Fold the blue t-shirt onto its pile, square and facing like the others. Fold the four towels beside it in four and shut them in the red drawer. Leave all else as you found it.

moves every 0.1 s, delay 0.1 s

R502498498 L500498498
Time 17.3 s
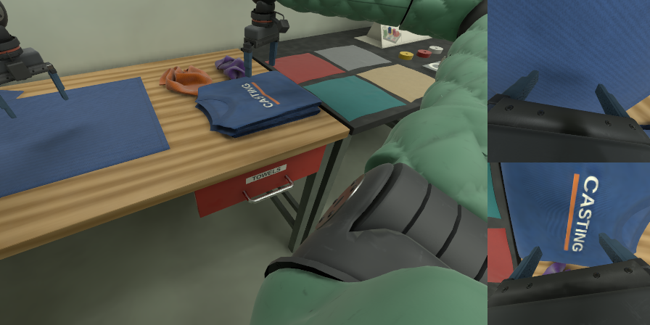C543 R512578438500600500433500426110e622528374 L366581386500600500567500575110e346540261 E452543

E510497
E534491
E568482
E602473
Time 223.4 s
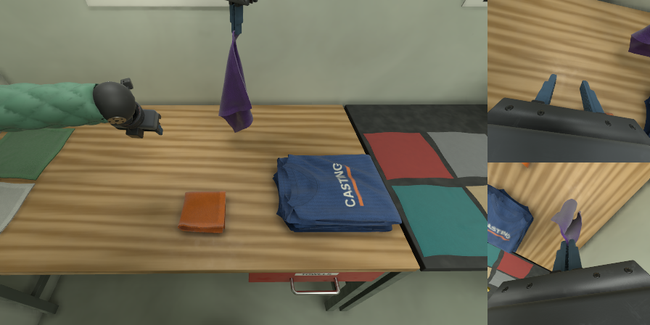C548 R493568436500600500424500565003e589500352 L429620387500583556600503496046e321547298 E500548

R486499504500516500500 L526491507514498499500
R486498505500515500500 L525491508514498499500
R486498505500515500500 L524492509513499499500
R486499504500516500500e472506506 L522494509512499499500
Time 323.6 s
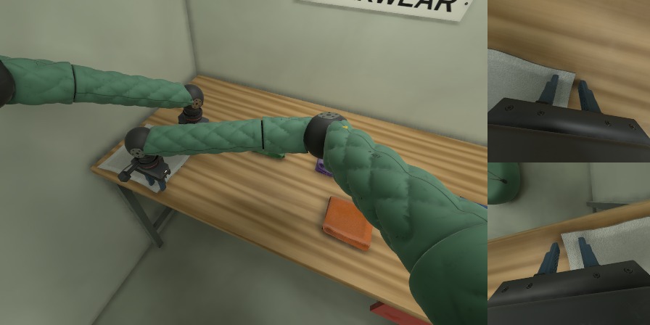C549 R424671371494600503410493542037e552599355 L450671426494600503590507458039e372556347 E500548

R501505499 L501504499e507508503
R501504499500500500496 L501504500500500500494e507509503
R500502500 L500502500e508507504
R499502500500500501491 L499502500500500501490e508508504
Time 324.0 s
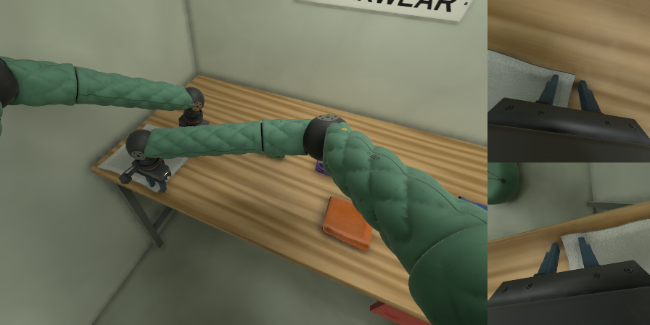C549 R423673371494600503410493542037e551600355 L450673426493600503590507458039e373556348 E500548

R498502500 L498502500501500501500
R498502500501500501496 L498502500501500501495
R497502500501500502500 L497502500501500502500
R498501500501500502495 L497502500501500502495
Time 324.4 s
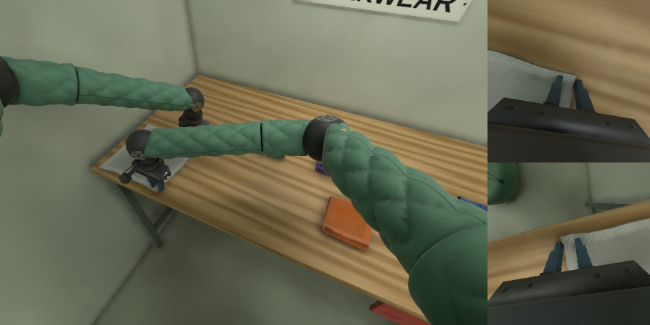C548 R422673372492600504410491542024e551600356 L449673427492600504590509458024e373556348 E500548

R498502500501500502500 L496502501501500502500
R498502500501500503495 L496502501501500503495
R497502500501500503500 L496502501502500504500
R497501500502500504495 L497502500502500504496
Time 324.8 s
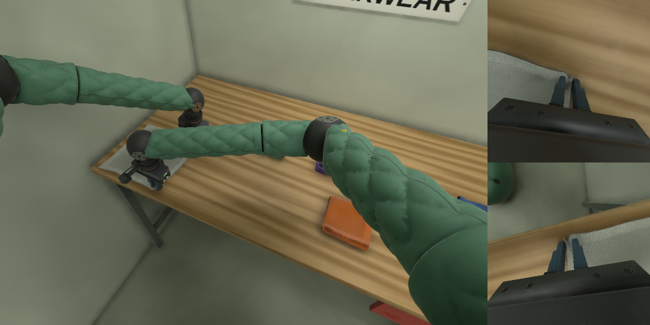C548 R421673372489599505410488542015e551601355 L448673428489599505590512458014e374556349 E500548

R497502500502500505500 L496502500502500505500
R498501500503500506497e507506498 L496502500503500506496
R498502500503500506500 L496502501503500507500
R498502500502500506500 L497502500503500506500
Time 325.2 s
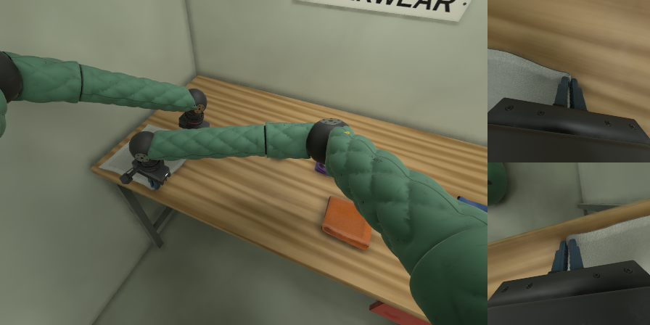C548 R420673373483598508411481542006e554602355 L447673428483598508589519458006e376554350 E500548

R498502500
hold
hold
hold
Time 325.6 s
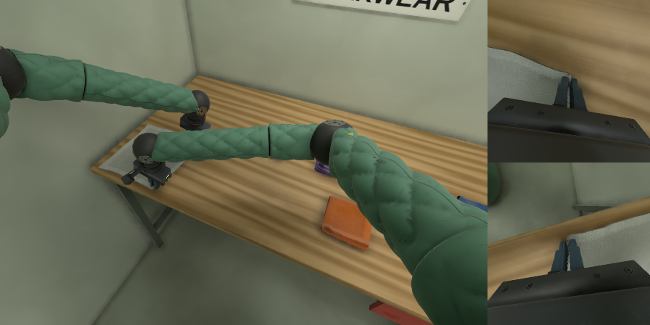C548 R420673373479597510412477541007e555603355 L447673428478597510588524459006e377553351 E500548

hold
hold
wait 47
R504495498 L502495498500500500500
R510487496500500500500 L508487495e506497503
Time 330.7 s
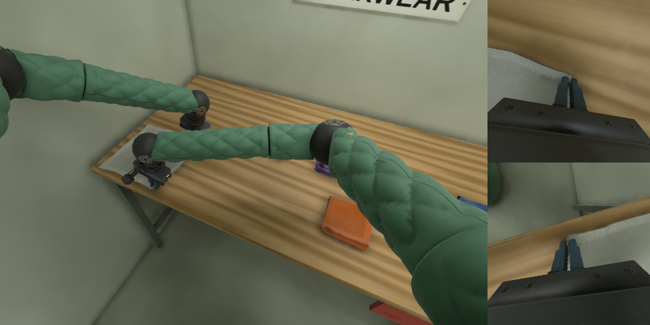C548 R420673373479597510412477541007e555603355 L447673428479597510588524459007e377553351 E500548

R519477493500500498495 L518477492500500499500e507491504
R527471490499500498500e521485506 L527471488499500498500e509490505
R532472487499500498500e513492504 L531472485499500498500e511494505
R534475487e528489502 L534474485e514495507
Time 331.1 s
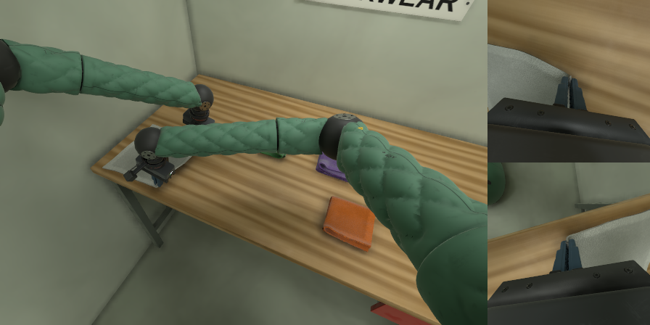C549 R427666370481598509412479542003e563599355 L454666425481598509589521459006e379548350 E500548

R534480485499499499500e530491501 L534480485499500499500e517499508
R536481486e533490500 L536482486e519499509
R537484484499500499500e532494498 L537483485499500499500e521500509
R538484484499500498500e534494497 L538484484499500499500e522500509
